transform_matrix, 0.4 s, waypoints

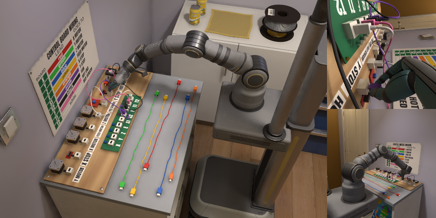R 665 53 910, 65 13 -75, 8 97 24, 2, tips 14 28 105, 14 48 106, 5 38 53. Base. Camera 163 1054 1960, 17 -66 -74, -97 -24 0
matrix: -0.755 0.082 0.650 0.665 0.216 0.968 0.129 0.053 -0.619 0.238 -0.748 0.910; gripper: 0.002; thumb: 0.014 0.028 0.105; index: 0.014 0.048 0.106; middle: 0.005 0.038 0.053
base: 0.000 0.000 0.000

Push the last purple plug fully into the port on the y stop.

matrix: -0.756 0.083 0.649 0.666 0.226 0.964 0.141 0.053 -0.614 0.254 -0.748 0.904; gripper: 0.000; thumb: 0.020 0.045 0.099; index: 0.016 0.030 0.098; middle: 0.005 0.038 0.052
